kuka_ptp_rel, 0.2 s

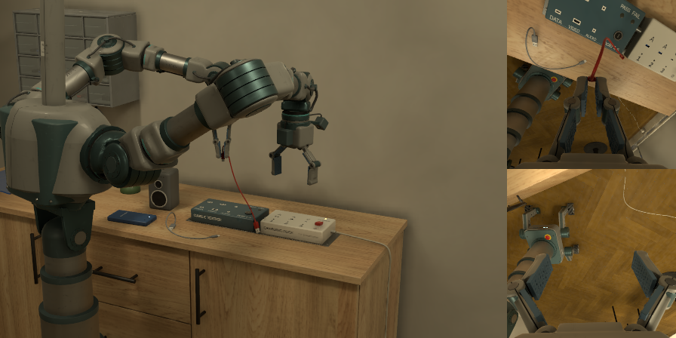R joints -3 123 11 116 121 -78 28, 379 -397 272, 0 0 -100, 0 -100 0, 96. L joints 121 9 -112 81 -62 77 -76, 520 -17 237, 5 -1 -100, 65 -76 4, 9. Torso joints 327. Base. Camera -878 -1435 785, 70 65 -29, 68 -73 0

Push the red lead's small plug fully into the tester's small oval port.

L: PTP_REL {A1 2.15, A2 2.22, A3 -1.63, A4 5.35, A5 -4.73, A6 0.23, A7 -3.00}
L: GRIP(0.4)
